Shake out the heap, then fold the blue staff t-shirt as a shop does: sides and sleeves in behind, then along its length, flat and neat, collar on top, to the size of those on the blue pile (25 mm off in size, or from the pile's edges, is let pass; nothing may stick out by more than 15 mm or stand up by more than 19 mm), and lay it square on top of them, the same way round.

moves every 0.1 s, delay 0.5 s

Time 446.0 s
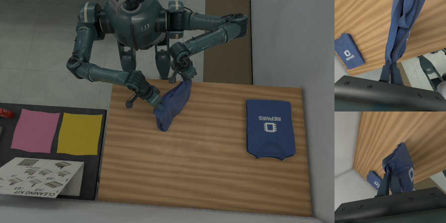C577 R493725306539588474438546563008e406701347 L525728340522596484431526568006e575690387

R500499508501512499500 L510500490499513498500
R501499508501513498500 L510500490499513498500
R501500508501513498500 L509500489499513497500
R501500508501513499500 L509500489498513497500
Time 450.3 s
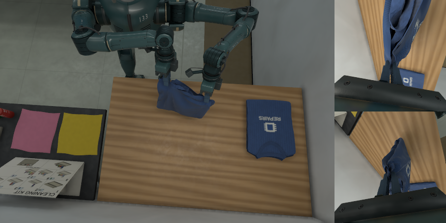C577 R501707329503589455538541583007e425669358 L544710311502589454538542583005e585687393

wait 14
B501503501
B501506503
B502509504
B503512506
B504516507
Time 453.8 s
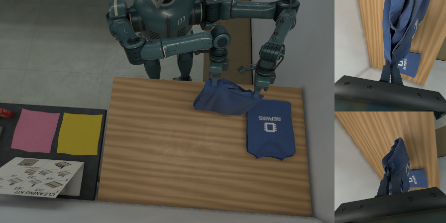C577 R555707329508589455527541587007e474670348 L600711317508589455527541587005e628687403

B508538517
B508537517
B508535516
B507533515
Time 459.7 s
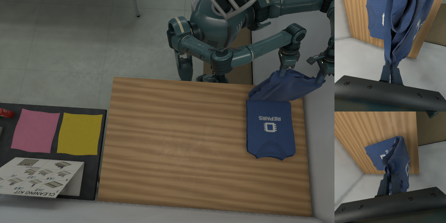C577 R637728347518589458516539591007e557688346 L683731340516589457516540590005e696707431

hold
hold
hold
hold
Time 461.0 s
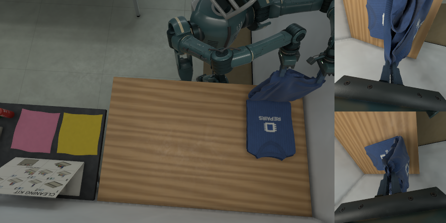C577 R637729347518589458516539591007e557688346 L683732340516589457516540590005e696707431

R499508484 L499508486500499501500
R499508483501499500500 L499508486
R499508484501499500500 L499508486500499501500
R499508484 L499508487
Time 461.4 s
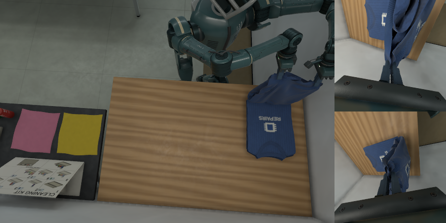C577 R637735345518589458516539591007e557691344 L683737338516589458516540590005e696708430

R499508485 L499508488
R499508486500499501500 L499509488500500501500
R499509486 L499509487e497497489
R499509485 L499509488
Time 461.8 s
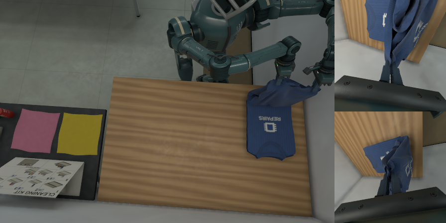C577 R637738340518590459515538591007e555693341 L683740333515590459514539591005e696708425

R499509485 L499508488
R499509486 L499509488500499501500
R499509486 L499509488
R499509486501499500500 L499510488
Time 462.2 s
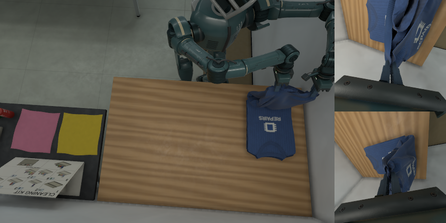C577 R636742333518590460514538592007e554696338 L683745326514590459513539591005e695708420

R499509487 L499509489
R499508489 L499507491501500501500
R500505492 L500505494
R500502496 L500503497
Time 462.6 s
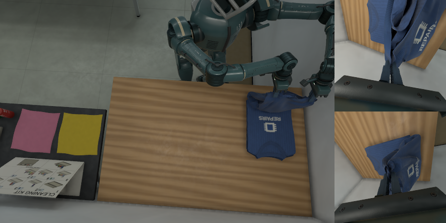C577 R636747326517590460513538592007e552699336 L682748321514590459512539591005e694707415

R500501499
hold
R500500501500500501500
hold
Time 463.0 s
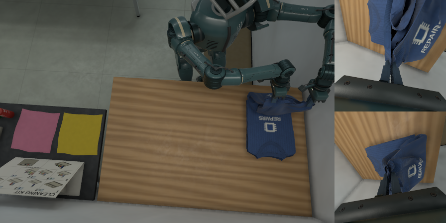C577 R635751321518591461512537592007e551702334 L682752316513591460512539591005e693708411

hold
hold
hold
hold
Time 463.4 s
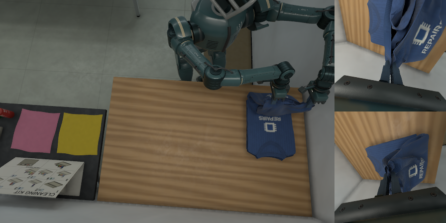C577 R635751319518591461512537592007e551702334 L682753315513591460512539591005e692708410

R500502496 L500501497
R499504492 L499503493
R499506488 L499506489500499501500
R499507485 L499507487
R499508484500499500500 L499508486500500501500
R499508484 L499508486500500501500
R499508484 L499508486
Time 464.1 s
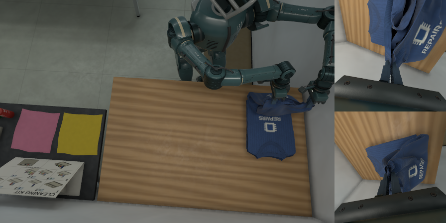C577 R635752319517591461512537592007e551702334 L682753315513591460512539591005e692708410

R498508485 L499508486500500501500
R498509485 L499508486
R499509485 L499509486500499501500e493500487
R499509484500499500500 L499509486
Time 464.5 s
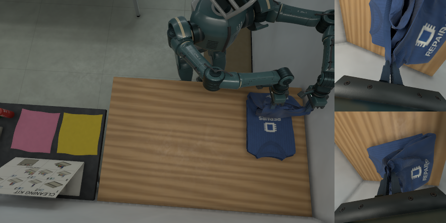C577 R635755313517591462512537592007e551705333 L681756309512591460511539592005e691709405

R499509485 L499508487500500501500
R499509485 L498509487
R499509485 L499510486
R499509485 L499510486
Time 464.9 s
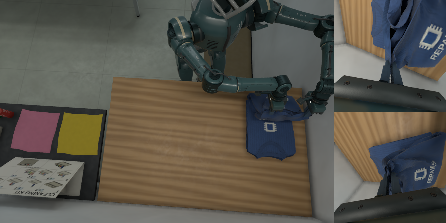C577 R634758306517591462511537592007e550708332 L681760303510591460510539592005e688711399

R499510486500500499500 L499510487500500501500
R498511486 L499510487
R498510485 L499510487
R499510486 L499510487501500501500
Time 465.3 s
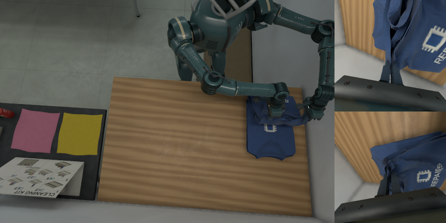C577 R634762301518591462511537592007e550711331 L681763298510591461509539592005e685712393

R499510486 L499511487
R499511486 L499511487
R499511486 L499510487
R499509489 L499509490
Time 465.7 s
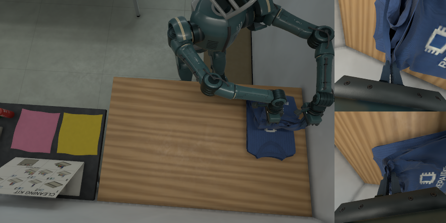C577 R633767293518591462511537592007e550714330 L680768291509592461509539592005e681715388

R500506492 L499507493
hold
hold
L500499500
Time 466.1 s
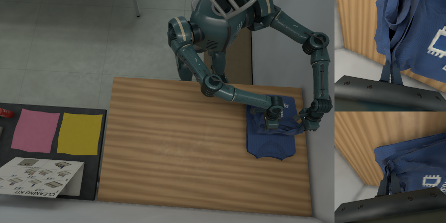C577 R633772287518591462511537592007e551718330 L680773285508592462509538592005e677718382

hold
hold
L500500499500500501500
hold
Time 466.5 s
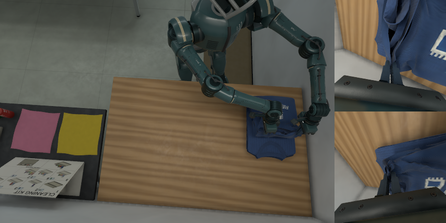C577 R632775283518591462511537592007e552720331 L679776282508592461509538592005e674721378

hold
hold
hold
hold
hold
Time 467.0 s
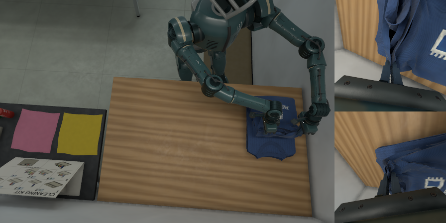C577 R632775283518591462511537592007e552720331 L679775282508592461509538592005e674721378

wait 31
R499502498501500500500 L500502499502500500500
R498504497502500501500 L500503498504500501500
R498505497502499501500 L500504497505500501500
R499504497502500501500 L500504497505499501500
L499503499
hold
R500500500 L501500501500500500500
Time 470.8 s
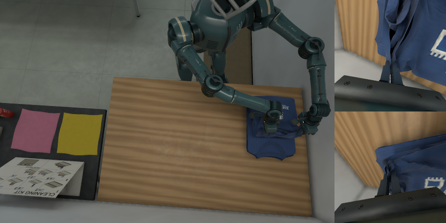C577 R632775283518591462511537592007e552720331 L679776282507592462509538592005e673721377

hold
hold
hold
hold
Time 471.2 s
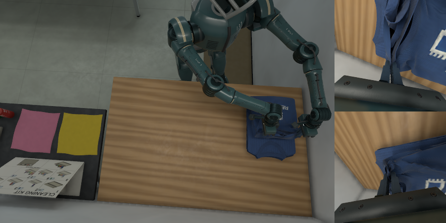C577 R632777282517592465511534594007e554721332 L679777281506595468508531595005e667723373

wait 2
B500501499
R499500501500499500500 L499500502 B501502498
R498500502 L498500503 B502504497
R497500503500499500500 L497500504500499500500 B503506496
R496500504500499500500 L496500505 B504508495
R495499504500499500500 L496500507500498500500 B505510494
